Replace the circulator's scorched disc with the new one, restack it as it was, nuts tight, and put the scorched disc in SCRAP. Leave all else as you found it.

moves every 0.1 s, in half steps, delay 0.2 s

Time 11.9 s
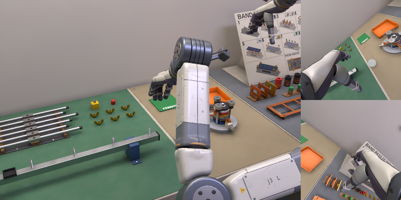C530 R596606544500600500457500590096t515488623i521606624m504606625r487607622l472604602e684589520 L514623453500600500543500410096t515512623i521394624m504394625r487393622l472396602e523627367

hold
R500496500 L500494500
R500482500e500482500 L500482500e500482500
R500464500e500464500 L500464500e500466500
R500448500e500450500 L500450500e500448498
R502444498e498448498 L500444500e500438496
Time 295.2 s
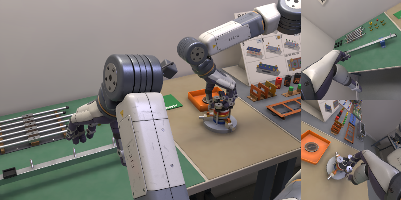C530 R552642486500600500598500519028t515525624i524568625m506568625r490539565l478539558e602572499 L476606384500600500572500430096t515512623i521394624m504394625r487393622l472396602e514610307

R500498500500380500500
R502498500502380500500
R502500500500382500500
R500500500500382500500
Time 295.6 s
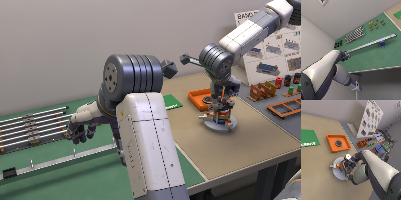C530 R552642486500600500543500590028t515525624i524569625m506568625r490540566l479540559e608566501 L476606385500600500572500430096t515512623i521394624m504394625r487393622l472396602e514610307

R500500500500382500500
R500500500500382500500
R502500500500382500500
R502500502500386502500
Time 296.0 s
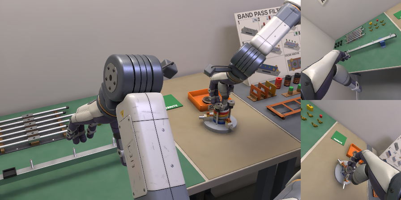C530 R552642486500600500462500593028t515525624i524569625m506568625r490540566l479540559e623563510 L476606385500600500572500430096t515512623i521394624m504394625r487393622l472396602e514610307

R500502502500390502500
R498502504498402502500e569518521
R498502504498418500500
R498502502498450500500
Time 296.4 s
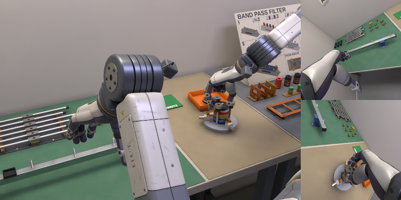C530 R553642486500600501407500537028t515525624i524569625m506568625r490540566l479540559e643568519 L476606385500600500572500430096t515512623i521394624m504394625r487393622l472396602e514610307

R498502502500478502500
hold
hold
hold
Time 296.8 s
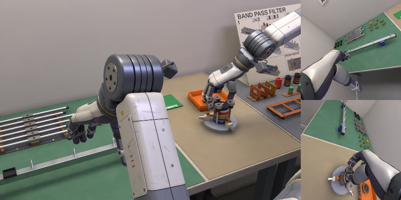C530 R552643486500600500400500498028t515525624i524569625m506568625r490540566l479540559e649569521 L476606385500600500572500430096t515512623i521394624m504394625r487393622l472396602e514610307

R500500500498502498500t500504500i500496500m500495500
hold
R500498500500504500500m500495500
Rt500503500i500496500m500495500
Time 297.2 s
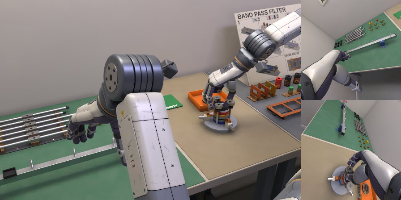C530 R552643486500600500400500499025t515527624i524567625m506566625r490540566l479540559e649570521 L476606385500600500572500430096t515512623i521394624m504394625r487393622l472396602e514610307

Rt500504500i500496500m500499499
R500500500500504500500t500499500i500496500
R500500500500514500500t500501500i499500500m500498499
R500500500500526500500t501506499i499498500m500495499r500500499
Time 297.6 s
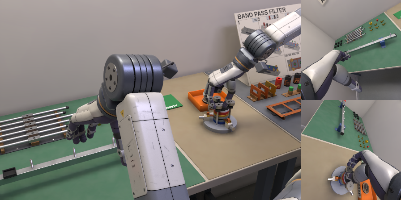C530 R552642486499600500400499501019t515529624i524563625m506564626r490540566l479540559e649569521 L476606385500600500572500430096t515512623i521394624m504394625r487393622l472396602e514610307

R500500500500550500500t501511497i499497499m500493498r500500497l500500497
R500502500500574500500i500496498
R500502500500596500500t501511497i499494498m500493498r500500497e429478474
R500500500500610500500r500500497l501500498
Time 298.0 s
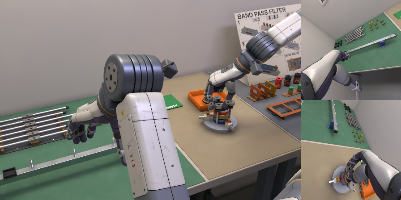C530 R552642486500600500402500519018t515530624i524563626m506562625r490540565l479540559e647569520 L476606385500600500572500430096t515512623i521394624m504394625r487393622l472396602e514610307

R498500500500616500500t502512497i499493499m499493498r500500497l501501498
R498500500500618498500t502514496i499492498m499492497r500500497l501501498e392484449
R500500500500620498500i499493498r500500497l500500498
R500500500500618498500l500500498
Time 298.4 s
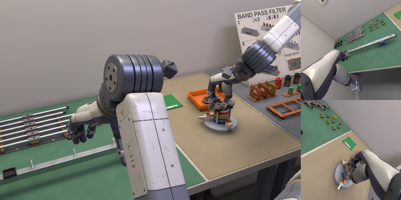C530 R552642486499600500447500585017t514530624i524562625m506561625r491540561l479540555e631565514 L476606384500600500572500430096t515512623i521394624m504394625r487393622l472396602e514610307

R500500500500618500500m500494498r500501497l500500498
R500500500500618500500
R500500500500618498500e444526467
R500502500500618498500r499501499l500501499e454508464
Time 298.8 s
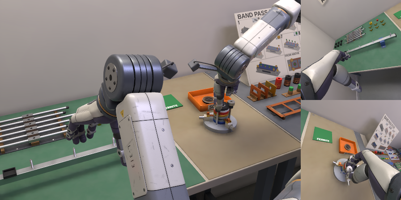C530 R552642486499600500526500596016t514530624i524562625m506561626r491540558l479540552e612566505 L476606385500600500572500430096t515512623i521394624m504394625r487393622l472396602e514610307

R500500500500618500500e465506470
R500500500500616500500
R500500500500616500500t503515496r500502499l500501499
R500500500500616500500
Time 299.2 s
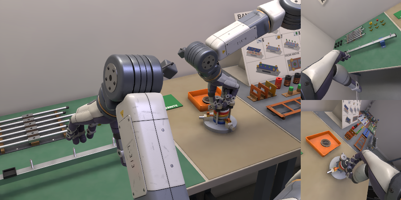C530 R552642486500600501589499546016t514530624i524562625m506561626r490541557l479541551e603569498 L476606384500600500572500430096t515512623i521394624m504394625r487393622l472396602e514610307

R500500500500618502500e517520525
R500500500500620502500
R502500500500618500500
R502500502498618500500
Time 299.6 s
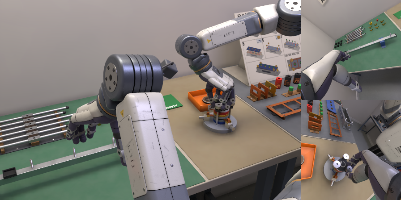C530 R552642486500600500594500467016t515531624i524563625m506561626r490543556l478542551e603574501 L476606385500600500572500430096t515512623i521394624m504394625r487393622l472396602e514610307

R502500500498616500500
R502500500500616502500
R502500500500618502500
R502500500500618500500
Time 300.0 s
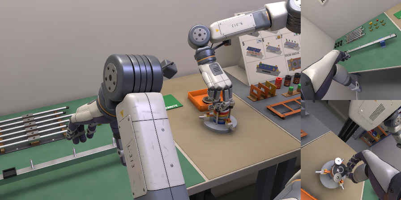C530 R552643486501600500540499409016t515530624i524562625m506561626r490543556l478542551e614576510 L476606385500600500572500430096t515512623i521394624m504394625r487393622l472396602e514610307

R502500500500618500500
R502500500500614502500
R502500498502600502500
R502500498502580502500
